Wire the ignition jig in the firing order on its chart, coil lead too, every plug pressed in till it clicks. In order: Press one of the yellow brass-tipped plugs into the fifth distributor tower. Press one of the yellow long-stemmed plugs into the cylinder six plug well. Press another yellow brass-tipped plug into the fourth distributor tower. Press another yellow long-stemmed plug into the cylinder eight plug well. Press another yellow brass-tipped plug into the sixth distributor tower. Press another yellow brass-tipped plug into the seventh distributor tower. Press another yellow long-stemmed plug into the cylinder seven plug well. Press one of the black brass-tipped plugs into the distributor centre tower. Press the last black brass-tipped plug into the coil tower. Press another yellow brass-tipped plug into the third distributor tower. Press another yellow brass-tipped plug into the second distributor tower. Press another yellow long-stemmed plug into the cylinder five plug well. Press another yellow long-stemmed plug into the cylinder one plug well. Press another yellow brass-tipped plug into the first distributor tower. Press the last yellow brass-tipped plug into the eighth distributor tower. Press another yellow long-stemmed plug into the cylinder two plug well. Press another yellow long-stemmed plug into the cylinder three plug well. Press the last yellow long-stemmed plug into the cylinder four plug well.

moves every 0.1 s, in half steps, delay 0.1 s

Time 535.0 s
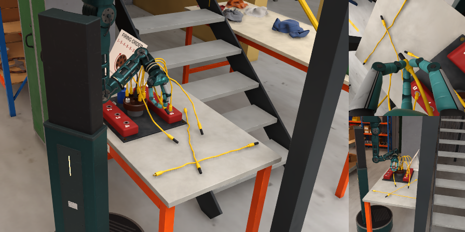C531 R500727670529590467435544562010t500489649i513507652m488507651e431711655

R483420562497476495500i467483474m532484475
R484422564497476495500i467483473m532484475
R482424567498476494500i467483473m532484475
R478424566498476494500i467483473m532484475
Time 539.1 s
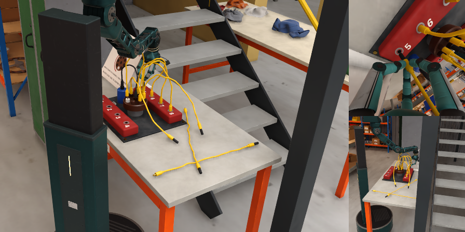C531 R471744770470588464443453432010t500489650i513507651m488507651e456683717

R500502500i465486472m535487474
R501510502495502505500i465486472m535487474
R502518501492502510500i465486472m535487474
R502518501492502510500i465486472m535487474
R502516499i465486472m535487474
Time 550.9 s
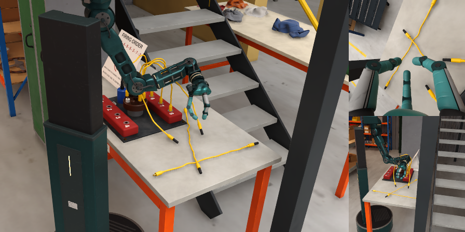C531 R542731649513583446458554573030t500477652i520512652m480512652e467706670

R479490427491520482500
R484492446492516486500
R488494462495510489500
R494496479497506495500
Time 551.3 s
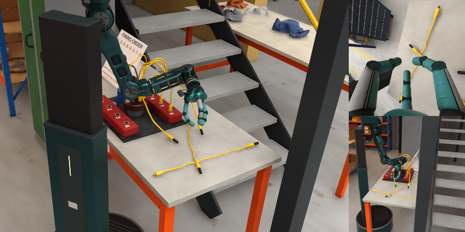C531 R538729633516578440477562575030t500477652i520512652m480512652e463709665

hold
hold
hold
R501504502
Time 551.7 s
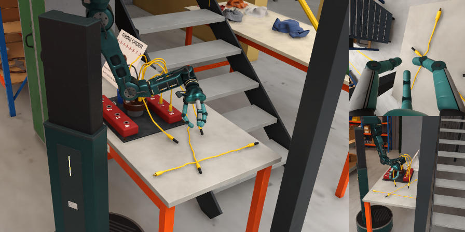C531 R538728630516577438481564575030t500477652i520512652m480512652e462709664

R498516501e498516501
R498534501e498534501
R500548500e498546501
R502552499e498546501
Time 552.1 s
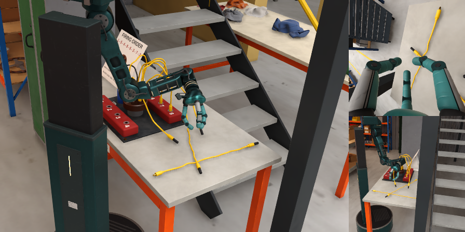C531 R537732630516577438481564575030t500477652i520512652m480512652e462712664

R500550500e498544501
R500546500e498544501
R500544500e500544500
R500542500e500544500
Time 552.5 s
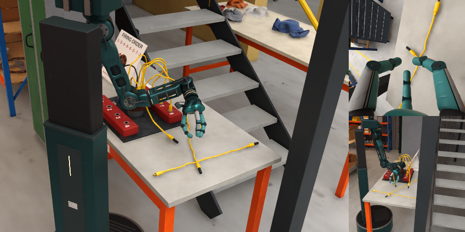C531 R538743630516577438481564574030t500477652i520512652m480512652e462721664

R500536500e500544500
R500522500e502536499
hold
hold
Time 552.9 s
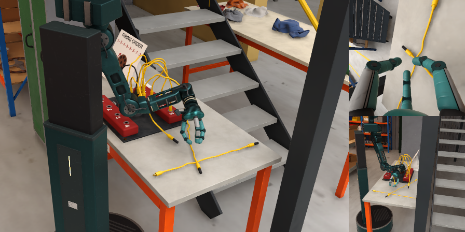C531 R538750630516577438481564575030t500477652i520512652m480512652e462730664

hold
hold
hold
R502514493
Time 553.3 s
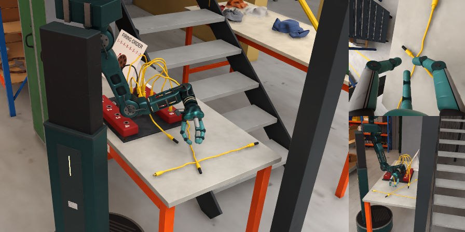C531 R538750630516577438481564575030t500477652i520512652m480512652e462731664

R506524484
R507530480
R508528481502500499500
R505520488
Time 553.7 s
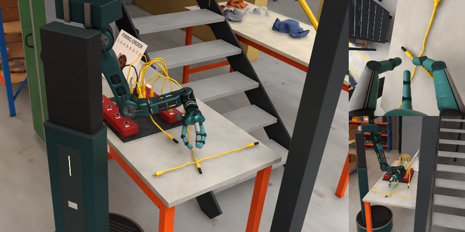C531 R539754627516577438481564575030t500477652i520512652m480512652e462731664

R503508495
hold
hold
hold
R502512491498500499500
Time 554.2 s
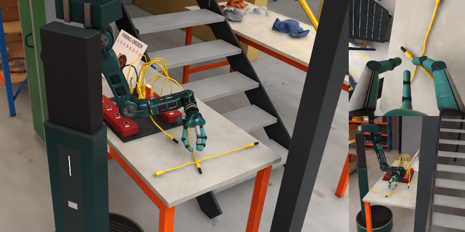C531 R539756626516577439481563575030t500477652i520512652m480512652e462731663

R506524482493500498500
R507540471489502499500
R510546468487502497500
R509544471489502497500
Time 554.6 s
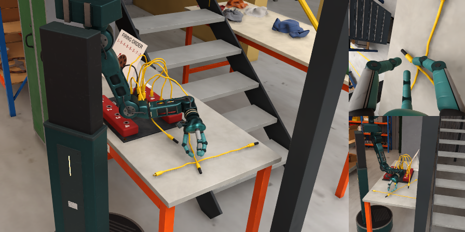C531 R541762622516574434482567572030t500477652i520512652m480512652e463731662

R507536478
R504526484498500499500
R501522489
R502516491
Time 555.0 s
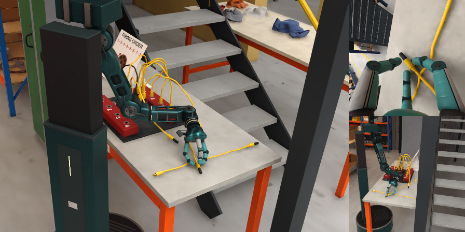C531 R542769617517571431484571569030t500477652i520512652m480512652e465730662

R502510493
R501508498
hold
Ri501501501m499501501
Rt500502500i500500501m500500501
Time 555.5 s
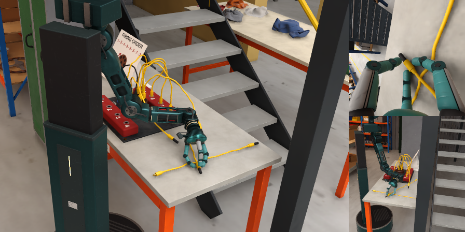C531 R542770616517570431484571569028t500477652i519511651m481511651e465729661

Rt500504500i498499501m502499501
Ri498499501m502499501
R498506499t500504501i497498501m503498501
Rt500504501i497498501m503498501
Rt500504500m503498500
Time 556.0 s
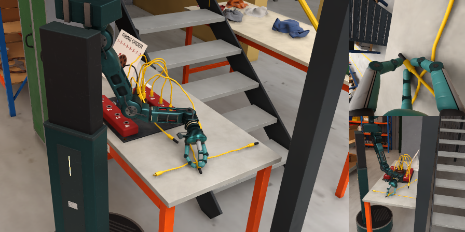C531 R542770616517571431484571569020t500481652i516509652m484509652e465730661

Rt500503498i496498498m504498498
Rt500507496i490494494m510494494
Rt500509494i486492491m515492491
Rt500510494i483490489m517490489
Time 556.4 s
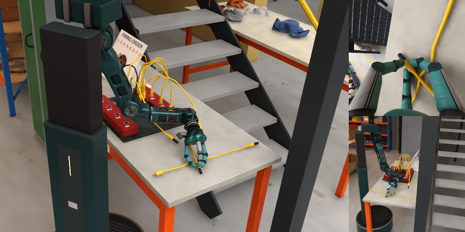C531 R542771616517571431484571569014t500487651i514508652m486508652e465730661

Rt500508495i481489488m519489488
Rt500505497
hold
R501500496
R505496480498502501500t500504498i481490488
